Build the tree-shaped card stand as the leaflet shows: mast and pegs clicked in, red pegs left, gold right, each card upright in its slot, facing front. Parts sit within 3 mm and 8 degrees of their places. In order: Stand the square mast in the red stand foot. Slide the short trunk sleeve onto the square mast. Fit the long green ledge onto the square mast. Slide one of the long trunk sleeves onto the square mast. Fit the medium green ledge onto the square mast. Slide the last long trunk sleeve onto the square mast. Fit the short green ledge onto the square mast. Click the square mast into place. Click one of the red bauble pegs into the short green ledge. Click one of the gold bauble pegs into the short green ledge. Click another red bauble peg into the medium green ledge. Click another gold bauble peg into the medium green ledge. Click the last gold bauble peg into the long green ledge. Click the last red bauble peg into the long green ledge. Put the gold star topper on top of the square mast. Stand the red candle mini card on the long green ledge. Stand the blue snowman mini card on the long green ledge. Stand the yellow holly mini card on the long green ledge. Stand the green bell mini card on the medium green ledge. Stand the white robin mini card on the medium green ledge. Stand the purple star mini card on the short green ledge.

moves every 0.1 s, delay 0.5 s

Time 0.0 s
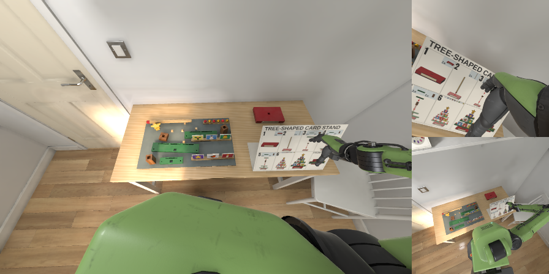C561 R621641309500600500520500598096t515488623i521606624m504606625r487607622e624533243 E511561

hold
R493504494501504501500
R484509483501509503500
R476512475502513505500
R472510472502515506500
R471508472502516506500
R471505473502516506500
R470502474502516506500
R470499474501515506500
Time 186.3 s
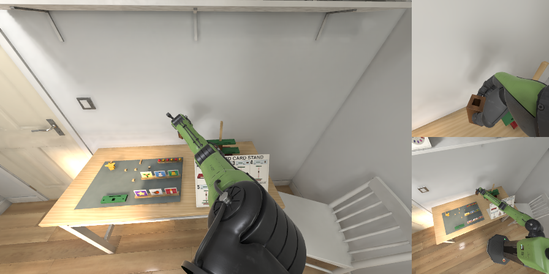C539 R463634437461586532566503575031t514523624i523568625m506569626r490543556e503597338 E440539

R543471505501515500500
R543471503501515500500
R543471501501515500500
R542471498501515500500
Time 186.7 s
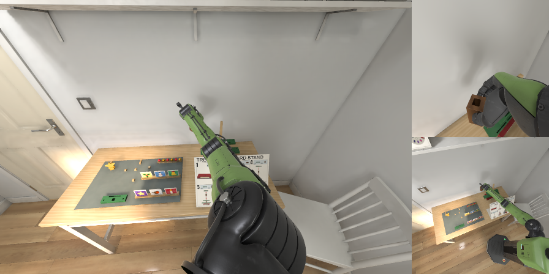C539 R483623442470587539581502559031t514523624i523568625m506569626r490543556e510591342 E440539

R542471497501516500500
R543473495502517500500
R541479494502516500500t502520495i499491498m500489496
R532494494501514500500
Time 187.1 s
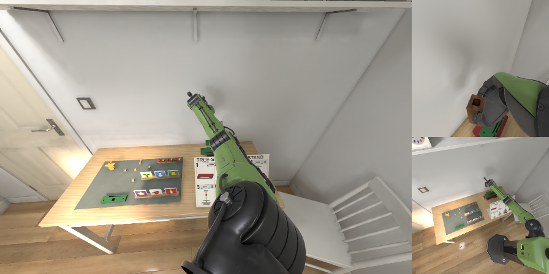C539 R501611444479586547592501539031t514523624i523568625m506569626r490543556e518585345 E440539

R521508495501511500500
R509516497
R502516499500502499500
R500514499
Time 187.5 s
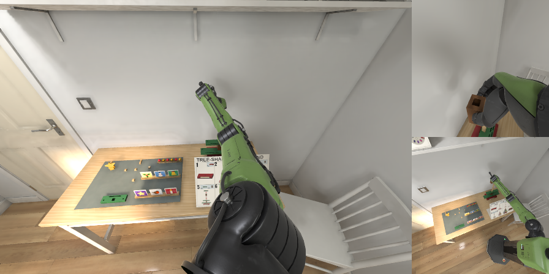C539 R520599443490584553599501516031t514523624i523568625m506569626r490543556e525579346 E440539

R500511499
R500506499
hold
hold
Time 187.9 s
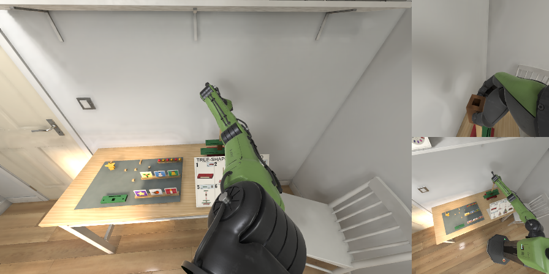C539 R526604442496584554600501506031t514523624i523569625m507569626r490543556e527580345 E440539

hold
hold
hold
R500499500t503520495
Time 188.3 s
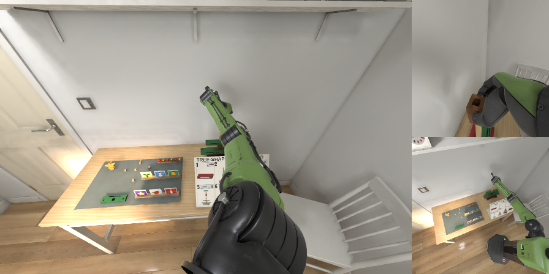C539 R526608442496584554600501506031t514523624i523569625m507569626r490543556e526582345 E440539

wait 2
R500499499
hold
R500499498500501500500
R499498497500502500500
R499499497
R500502498500501500500
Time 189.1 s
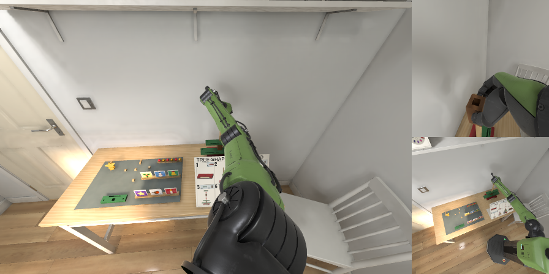C539 R526607442496584554600501506031t516523624i523569625m507569625r490543556e526581345 E440539

R500505499
R500506500
R500505500
R500505499
R500504499
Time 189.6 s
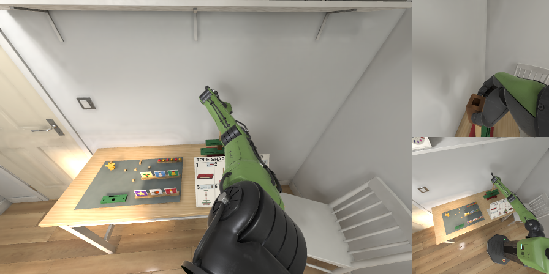C539 R526607441497584554600501504031t516523624i523569625m507569625r490543556e527582345 E440539

hold
hold
hold
R499501500
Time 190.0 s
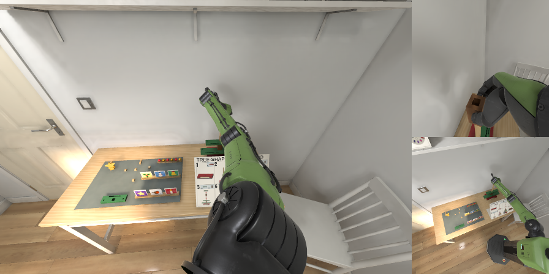C539 R526610441497584554600501504031t516523624i523569625m507569625r490543556e526583345 E440539

R499505500e500506500
R500511499e501513500
R500518499e501519500
R500523500e500522500
R500527500e500524499
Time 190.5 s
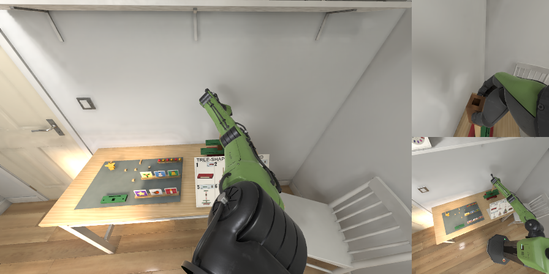C539 R526611441497584554600501504031t516523624i523569625m507569625r490543556e526583345 E440539

R500526500e500524499
R500524499e500523500
R500522499e500522500
R500521499e500521500
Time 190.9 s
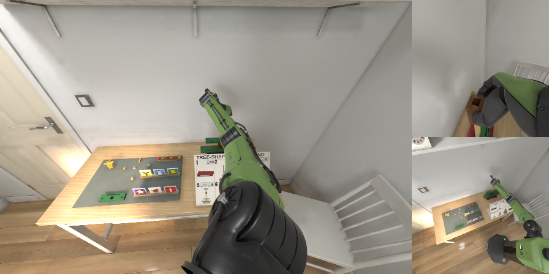C539 R526611441497584554600501504031t516523624i523569625m507569625r490543556e526583345 E440539

R500520499t500520495e500521500
R500520499e500521500
R500520500e500521500
R500520500e500521500
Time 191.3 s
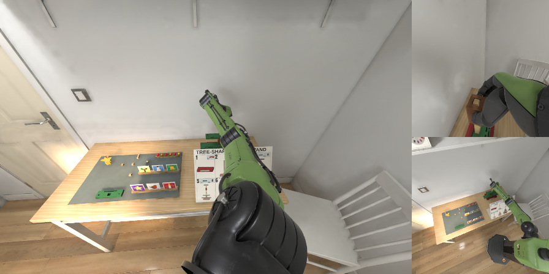C539 R526612441498584554600501504031t516523624i523569625m507569625r490543556e526584345 E440539

R500521499e500522500
R500521499e500522500
R500519500e500521500
R500515500e501520501
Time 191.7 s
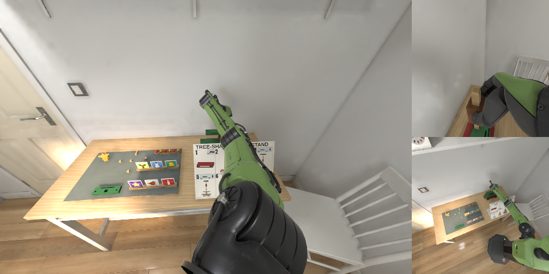C539 R526612441498584554600501504031t515523624i523569625m507569625r490543556e526583345 E440539

R500509499e501513500
hold
hold
hold
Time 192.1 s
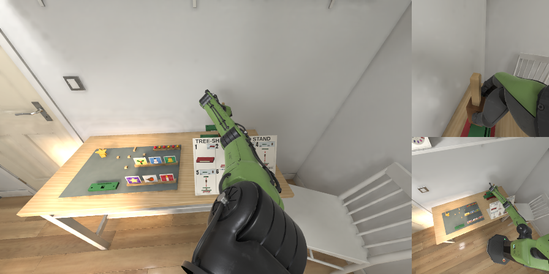C539 R526612441497584554600501504031t515523624i523569625m507569625r490543556e526583345 E440539

hold
hold
R500502500
R500503499
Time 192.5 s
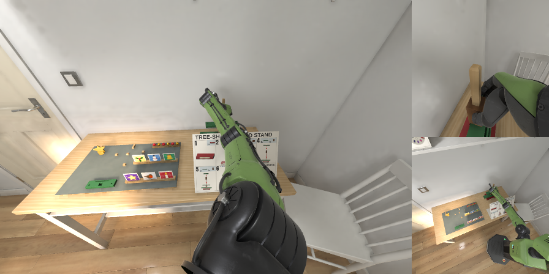C539 R526610441498584554600501504031t515523624i523569625m507569625r490543556e526583345 E440539

R499502499e500504500
Rt502520495e500503500
hold
hold
hold
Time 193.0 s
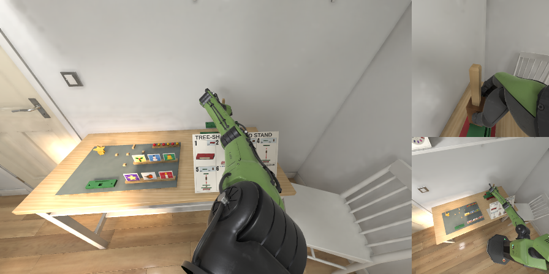C539 R526611441497584554600501504031t515523624i523569625m507569625r490543556e526583345 E440539

R500500500t502516496i499492498m500492497
Rt501506499i500497499m500497499
Rt500499500i500501500m500501500
Rt500498500i500502500m500502500
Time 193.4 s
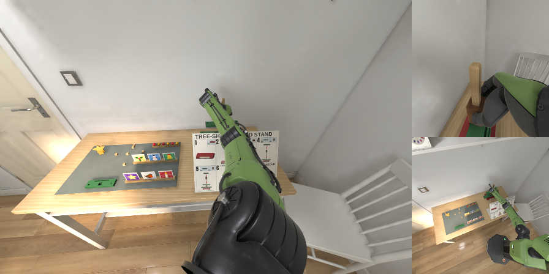C539 R526610441497584554600501504031t515523624i523569625m507569625r490543556e526583345 E440539

Rt500497500i500503500m500503500
Rt500496500i500504500m500504500
Rt500492500i500509500m500509500r500498504
Rt500494500r500499505
Rt500497500r500499505
Rr500499506
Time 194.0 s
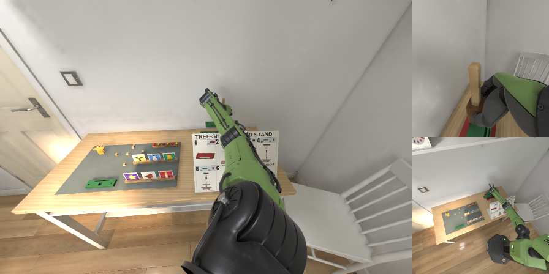C539 R526610441497584554600501504035t515520624i524570625m507571626r490543556e526583345 E440539

hold
Rr500499504
hold
hold
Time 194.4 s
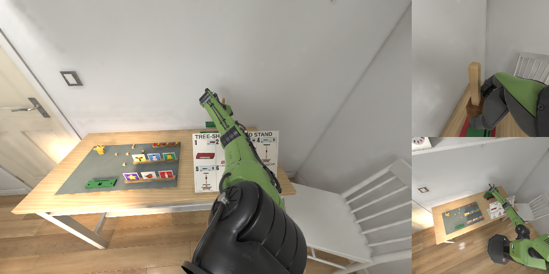C539 R526610441497584554600501504050t515514624i524579625m507579626r490542560e526583345 E440539

R500497490499503497500
R499494479497505495500
R499491470496506493500
R497487465497506491500
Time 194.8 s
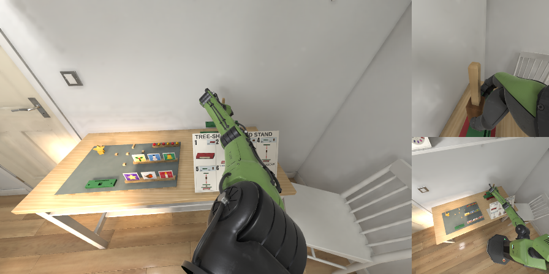C539 R526610441497584554600501504051t515514624i524580625m507580626r490540566e526583345 E440539

R491483470499499490500
R484480479502491490500
R479481486503486490500
R477484490504484491500
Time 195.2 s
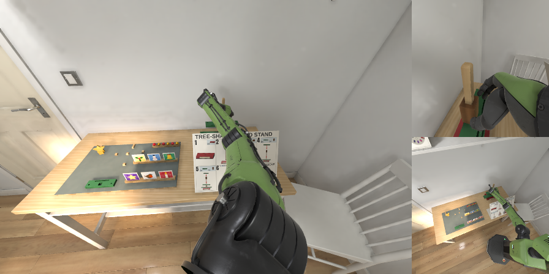C539 R526608433506586551600494498051t515514624i524580625m507580626r490540566e529584344 E440539

R476487492504483492500
R476489492503483493500
R475491492502483493500
R474492491502483493500
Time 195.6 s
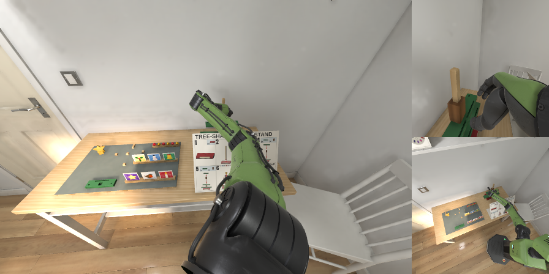C539 R520600424514583554598479507051t515514624i524580625m507580626r490540566e536585342 E440539

R473494490502483494500
R472496489502482494500
R472497488502482494500
R473498487502482494500
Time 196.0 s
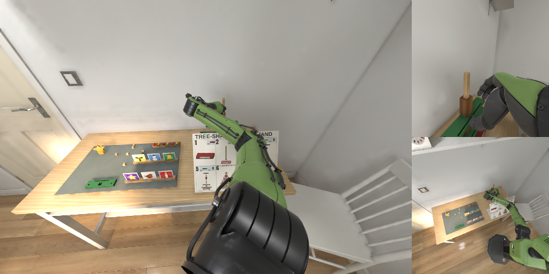C539 R509595420508579561590467530051t515514624i524580625m507580626r490540566e541584341 E440539

R472499485502482494500
R472501484501482494500
R472502483501482494500
R472503482501482494500
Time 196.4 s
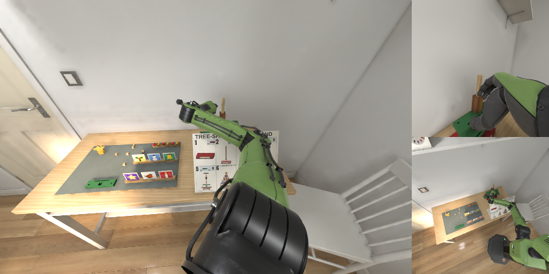C539 R498593416500576565576458550051t515514624i524580625m507580626r490540566e544584340 E440539

R473504481501482494500
R473505480500482495500
R473506479500482495500
R473507478500482495500
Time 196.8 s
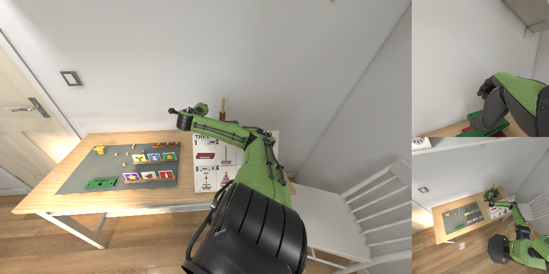C539 R485593409489575565555450567051t515514624i524580625m507580626r490540566e547582339 E440539

R474508477500482495500
R475508476500481495500
R475508475501481496500
R476509475500482496500
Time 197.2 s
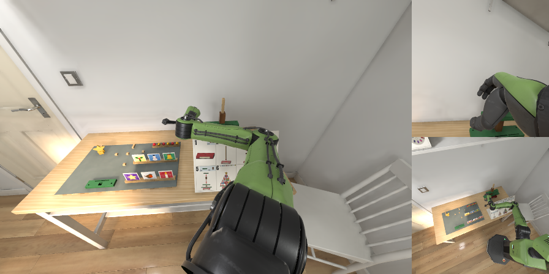C539 R474595400479576562531445578051t515514624i524580625m507580626r490540566e549581339 E440539

R477509474500482496500
R478509474501481496500
R480509474501481496500
R481509473501482496500
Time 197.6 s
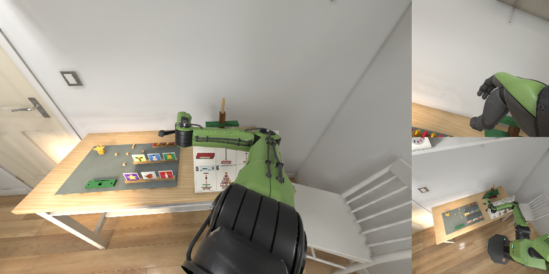C539 R463598390468577556505443582051t515514624i524580625m507580626r490540566e551580338 E440539

R482508474501482496500
R483508475502482496500
R485508475502481496500
R487507477502483497500
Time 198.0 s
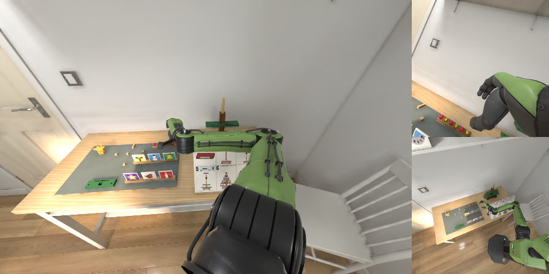C539 R453602378459579547479442579051t515514624i524580625m507580626r490540566e553580338 E440539

R492504486501489498500
hold
R500500500
hold
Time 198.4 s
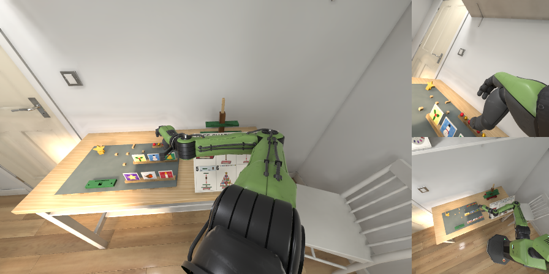C539 R445605367453580537455442568051t515514624i524580625m507580626r490540566e554579337 E440539

R499500498500499500500
R495502491502493498500
R492505483503486497500
R490505479504482496500
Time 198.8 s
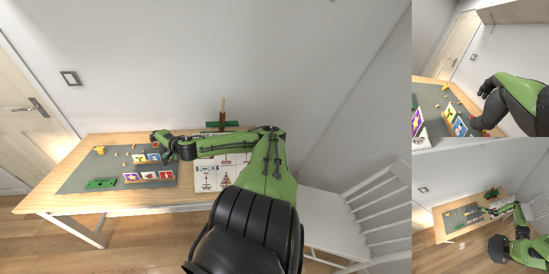C539 R443606363451581533448442563051t515514624i524580625m507580626r490540566e554577338 E440539

R491505480504482496500
R493505482504482496500
R494505483505482496500
R496505484505482496500
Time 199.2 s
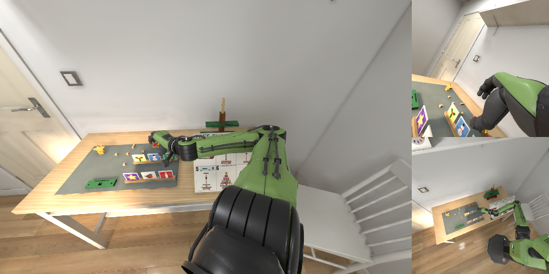C539 R442607360450581530440442556051t515514624i524580625m507580626r490540566e555576338 E440539

R497505486505483496500
R498504487506483495500
R499504488506483495500
R500503490506482496500
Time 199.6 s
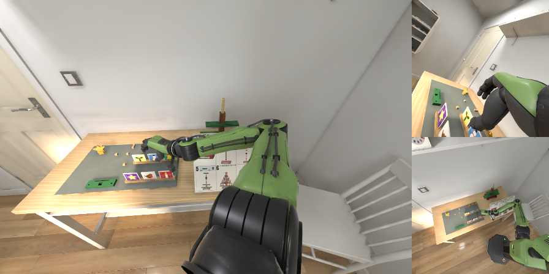C539 R438610351448582522425443533051t515514624i524580625m507580626r490540566e554570339 E440539

R501503491506482496500
R502503492506483495500
R502502493506484495500
R503501493506483496500
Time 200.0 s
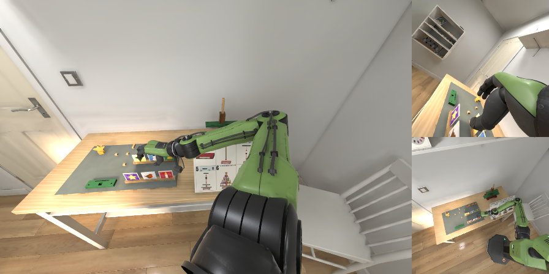C539 R438612345449584516415447507051t515514624i524580625m507580626r490540566e553562341 E440539

R505501494506483496500
R506501494506483496500
R506500494506483495500
R506500495505483495500
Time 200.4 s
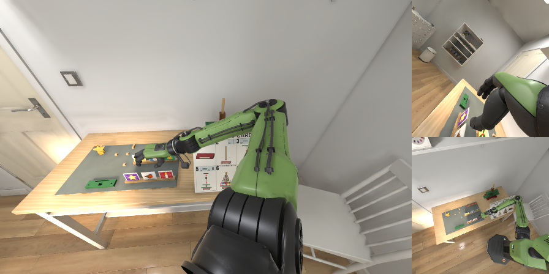C539 R438613341451586510414453480051t515514624i524580625m507580626r490540566e549553343 E440539

R507499495505482495500
R508498494504482496500
R508497494504482496500
R509497494504482495500
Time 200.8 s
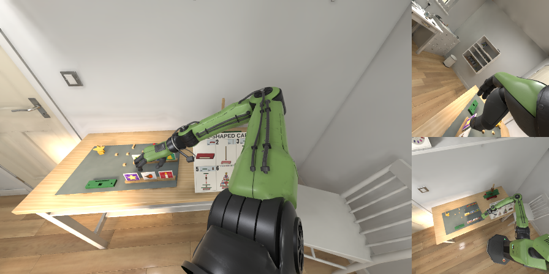C539 R441614339454589506420461454051t515514624i524580625m507580626r490540566e544544344 E440539

R509497494503482495500
R509496493502482495500
R510495492501482495500
R511495491500482495500
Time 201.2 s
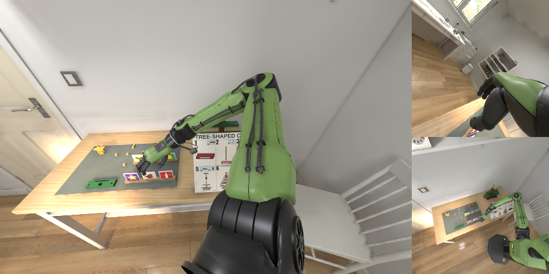C539 R444613336458591501433470432051t515514624i524580625m507580626r490540566e537535345 E440539

R512495490500482495500
R512495489499482495500
R513495487498482495500
R515496485496482494500
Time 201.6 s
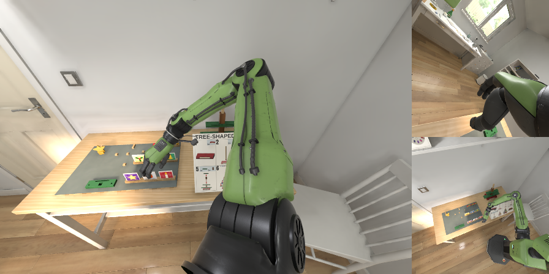C539 R449612333466594494452477415051t515514624i524580625m507580626r490540566e529527344 E440539

R516496483495483494500
R517496482493484494500
R517496482493485494500
R511498488495490496500
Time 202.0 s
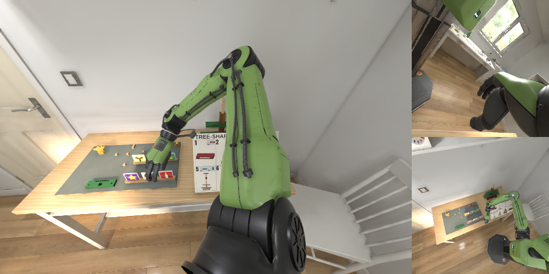C539 R455610328475596484475478406051t515514624i524580625m507580626r490540566e520521343 E440539

hold
R501500499
hold
hold
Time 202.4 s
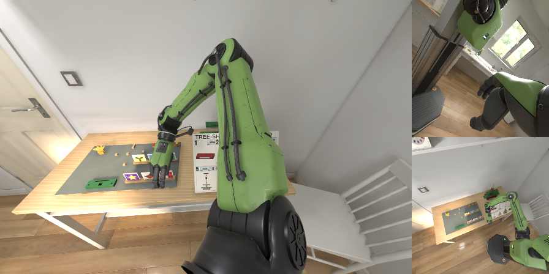C539 R462608320489595471496471404051t515514624i524580625m507580626r490540566e512518341 E440539

hold
hold
hold
hold
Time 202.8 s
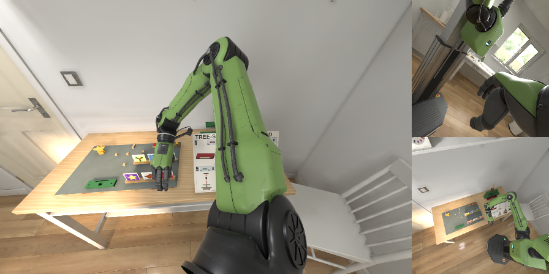C539 R463608319491595469499469405051t515514624i524580625m507580626r490540566e510518341 E440539

B503500500
B512500500
R499501501 B525500500
B537500500
B548500500
B556500500
B562500500
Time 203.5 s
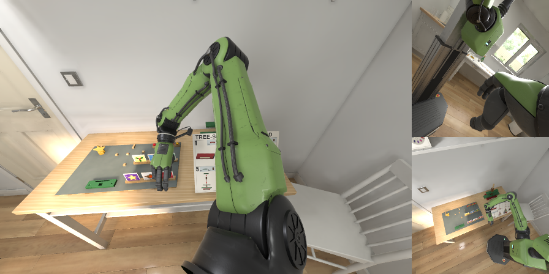C539 R463608319491595470499469405051t515514624i524580625m507580626r490540566e509518342 E440539

B564500500
R499500500 B563500501
B559500501
B553500500
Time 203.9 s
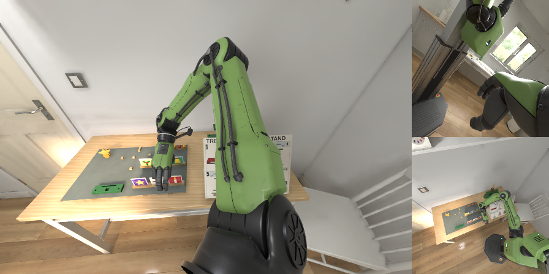C539 R463608319491595470499469405051t515514624i524580625m507580626r490540566e510518341 E440539

B544500500
B533500500
B521500500
B510500502
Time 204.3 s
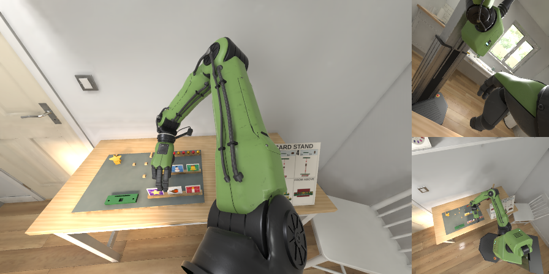C539 R464608319491595469499469405051t515514624i524580625m507580626r490540566e511518341 E440539

B512500513
B525501531
B538502545
B542502548
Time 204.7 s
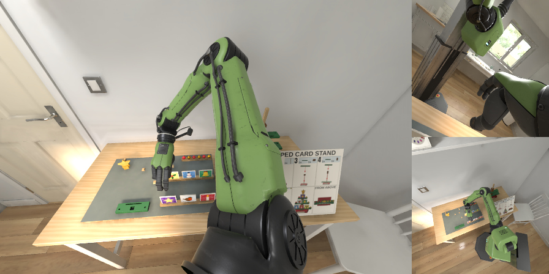C539 R464608319491595469499469405051t515514624i524580625m507580626r490540566e511518341 E440539

B535501539
B519500521
hold
hold
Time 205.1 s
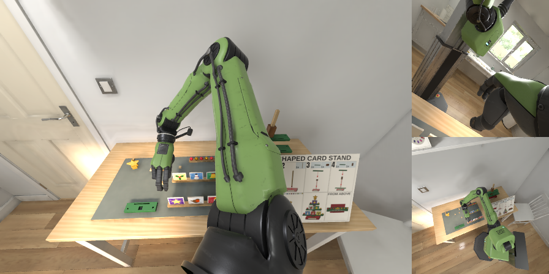C539 R463608319490595470499469405051t515514624i524580625m507580626r490540566e509518342 E440539

hold
hold
hold
hold
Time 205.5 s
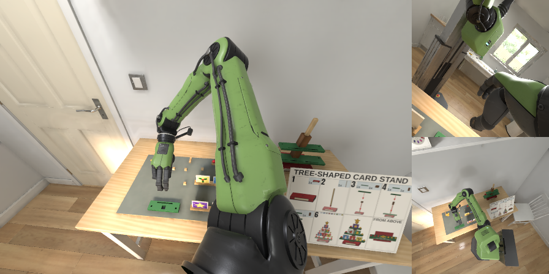C539 R464608319492595469499469405051t515514624i524580625m507580626r490540566e511518341 E440539

hold
hold
hold
hold
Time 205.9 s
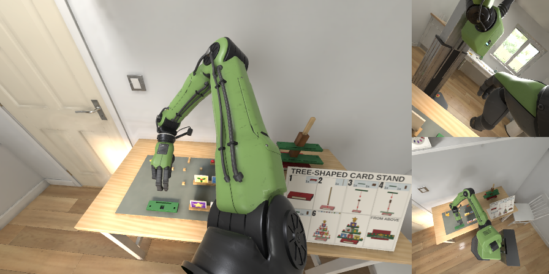C539 R464608319491595469499469405051t515514624i524580625m507580626r490540566e511518341 E440539

R500503500
R500509499e500509500
R500517500e501518500
R499524500e500523500
